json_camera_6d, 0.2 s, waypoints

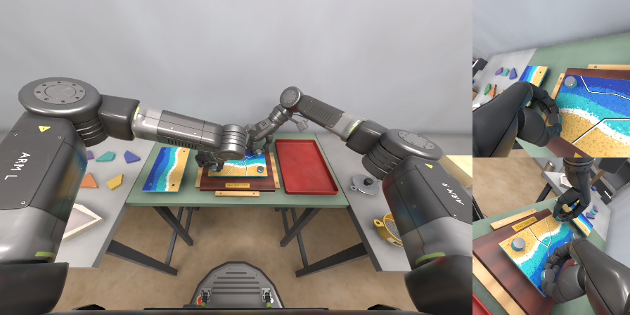R 92 -26 635, 0 67 75, -96 21 -19, 17, tips 16 30 124, 24 61 125, 6 63 125, -10 41 58, -21 41 52. L -79 34 580, 0 66 75, 76 49 -43, 17, tips 15 -29 124, 24 -60 125, 6 -61 126, -10 -40 60, -21 -41 54. Base. Head 0 46. Camera 526, 0 -66 -75
{"right": {"position": [0.092, -0.026, 0.635], "rotation": [0.278, 0.717, -0.640, -0.960, 0.207, -0.187], "gripper": 0.017, "thumb": [0.016, 0.030, 0.124], "index": [0.024, 0.061, 0.125], "middle": [0.006, 0.063, 0.125], "ring": [-0.010, 0.041, 0.058], "little": [-0.021, 0.041, 0.052]}, "left": {"position": [-0.079, 0.034, 0.580], "rotation": [0.654, -0.569, 0.498, 0.756, 0.491, -0.433], "gripper": 0.017, "thumb": [0.015, -0.029, 0.124], "index": [0.024, -0.060, 0.125], "middle": [0.006, -0.061, 0.126], "ring": [-0.010, -0.040, 0.060], "little": [-0.021, -0.041, 0.054]}, "base": [0.000, 0.000, 0.000], "head": [0.000, 0.806]}

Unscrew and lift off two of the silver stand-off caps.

{"right": {"position": [0.090, -0.028, 0.633], "rotation": [0.570, 0.614, -0.547, -0.822, 0.424, -0.380], "gripper": 0.002, "thumb": [0.016, 0.046, 0.120], "index": [0.022, 0.054, 0.123], "middle": [0.006, 0.057, 0.122], "ring": [-0.010, 0.042, 0.057], "little": [-0.021, 0.041, 0.052]}, "left": {"position": [-0.079, 0.033, 0.579], "rotation": [0.388, -0.689, 0.612, 0.922, 0.290, -0.258], "gripper": 0.002, "thumb": [0.017, -0.046, 0.119], "index": [0.022, -0.053, 0.122], "middle": [0.006, -0.051, 0.121], "ring": [-0.010, -0.041, 0.057], "little": [-0.021, -0.041, 0.052]}, "base": [0.000, 0.000, 0.000], "head": [0.000, 0.806]}
